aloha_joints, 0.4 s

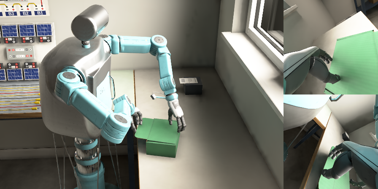R joints 79 34 -107 136 32 -52 27, 293 -12 908, 22 0 -98, 7 100 2, 49, tips 15 15 124, 21 79 125, 4 80 125. L joints 91 29 -111 101 57 -42 46, 481 48 895, -5 5 -100, -72 69 7, 56, tips 15 -15 125, 21 -86 126, 4 -86 125. Torso joints 337. Base. Camera 659 -1433 1898, -20 85 -48, 98 22 -2
[1.597, 0.502, -1.940, 1.766, 0.989, -0.730, 0.795, 0.58, 0.015, -0.015, 0.125, 0.021, -0.086, 0.126, 0.004, -0.086, 0.125, 1.376, 0.600, -1.873, 2.370, 0.562, -0.901, 0.475, 0.51, 0.015, 0.015, 0.124, 0.021, 0.079, 0.125, 0.004, 0.080, 0.125, 0.337, 0.000, 0.000, 0.000]

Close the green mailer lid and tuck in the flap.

[1.593, 0.506, -1.944, 1.776, 0.982, -0.731, 0.796, 0.62, 0.015, -0.010, 0.124, 0.021, -0.086, 0.126, 0.004, -0.086, 0.125, 1.340, 0.597, -1.881, 2.355, 0.519, -0.899, 0.479, 0.52, 0.015, 0.015, 0.124, 0.021, 0.079, 0.125, 0.004, 0.080, 0.125, 0.337, 0.000, 0.000, 0.000]
